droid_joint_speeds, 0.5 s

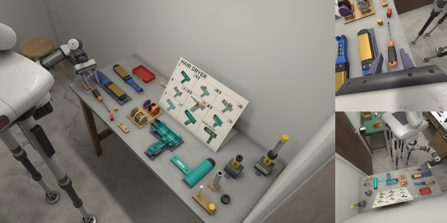R joints -74 69 70 120 58 100 58, 574 0 84, -27 -62 -73, -93 37 3, 47. Torso joints 507. Base. Camera -141 -793 1021, 60 27 -75, 48 -87 7

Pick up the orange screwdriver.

[-0.01, -0.03, 0.01, 0.00, 0.02, 0.01, 0.07, 0.58, 0.000, 0.000, 0.000, 0.000]
